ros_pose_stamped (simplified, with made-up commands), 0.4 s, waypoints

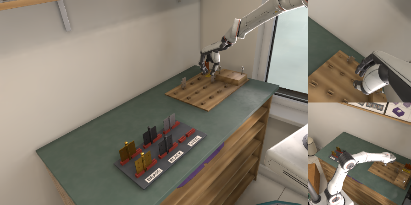R 729 -45 142, 7 3 -100, 97 23 7, 23, tips 21 44 177, 34 88 178, 9 89 178, -14 57 94, -30 56 84. Base. Camera -154 782 671, 76 -39 -51, -51 -85 -11
pose: {position: {x: 0.7293, y: -0.0453, z: 0.1418}, orientation: {x: 0.620, y: 0.784, z: 0.030, w: 0.018}}
gripper: {position: 0.0229}
thumb: {thumb_x: 0.0210, thumb_y: 0.0441, thumb_z: 0.1769}
index: {index_x: 0.0335, index_y: 0.0882, index_z: 0.1784}
middle: {middle_x: 0.0094, middle_y: 0.0885, middle_z: 0.1777}
ring: {ring_x: -0.0138, ring_y: 0.0572, ring_z: 0.0936}
little: {little_x: -0.0300, little_y: 0.0555, little_z: 0.0844}
base: {forward: 0.0000, left: 0.0000, turn_left: 0.000}

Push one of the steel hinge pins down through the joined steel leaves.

pose: {position: {x: 0.7914, y: -0.1930, z: 0.1527}, orientation: {x: 0.619, y: 0.784, z: 0.028, w: 0.023}}
gripper: {position: 0.0224}
thumb: {thumb_x: 0.0210, thumb_y: 0.0443, thumb_z: 0.1769}
index: {index_x: 0.0335, index_y: 0.0881, index_z: 0.1784}
middle: {middle_x: 0.0093, middle_y: 0.0886, middle_z: 0.1776}
ring: {ring_x: -0.0139, ring_y: 0.0574, ring_z: 0.0936}
little: {little_x: -0.0304, little_y: 0.0553, little_z: 0.0846}
base: {forward: -0.0002, left: 0.0002, turn_left: 0.000}
